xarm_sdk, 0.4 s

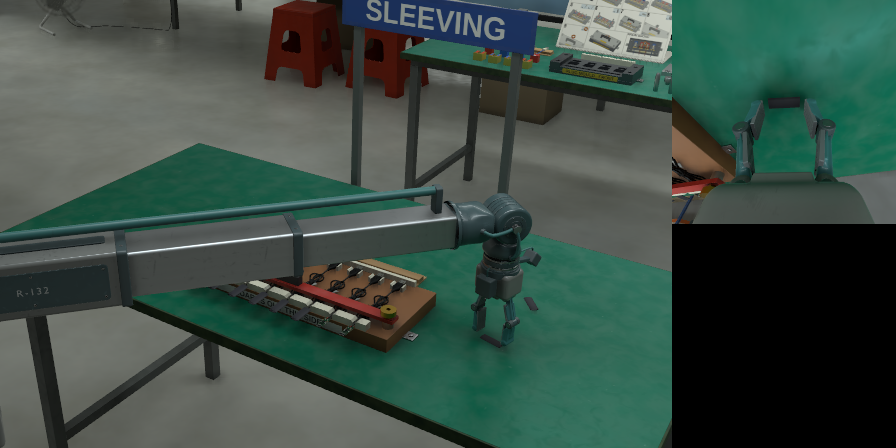R 993 -133 26, 0 0 -100, 32 -95 0, 52. Base. Camera 186 -1218 903, 37 81 -45, 91 -41 1
arm.set_servo_cartesian([992.8, -133.0, 26.3, -179.9, 0.0, 18.8])
arm.set_gripper_position(462)
base.move(0.0, 0.0, 0.0)

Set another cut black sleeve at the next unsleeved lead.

arm.set_servo_cartesian([991.8, -133.0, 15.2, -179.9, 0.0, 19.6])
arm.set_gripper_position(471)
